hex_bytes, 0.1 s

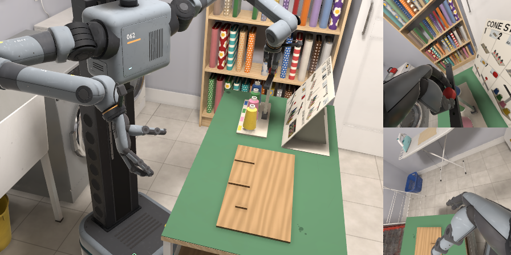R -73 624 839, 89 45 7, -27 64 -72, 96, tips 17 -13 122, 29 106 123, 6 107 125, -18 107 121. L 372 662 1506, 3 100 0, -7 0 -100, 23, tips 17 -27 123, 25 -67 124, 6 -66 124, -14 -42 56. Base. Camera 916, 2 54 84, 100 -4 0

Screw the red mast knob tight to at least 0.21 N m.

8008008008008008000008008008008008008008008008008008008008067FE8007EE7F8A86E89800800800800800800800800800800800800800800800
